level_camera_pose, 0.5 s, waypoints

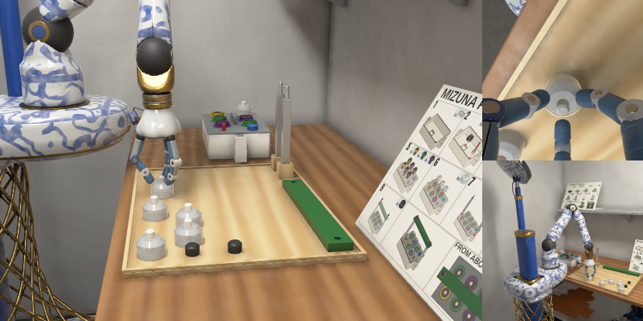R -170 342 1061, 1 100 0, 96 -1 26, 32, tips 0 -24 146, 21 12 147, -21 12 146. Base. Camera 394, 0 28 96, 100 0 0
R458586515501600500596499526032t500500500i500500500m500500500 B500500500

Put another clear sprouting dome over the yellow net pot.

R458586515502600500596499526023t500504500i496497500m504498500
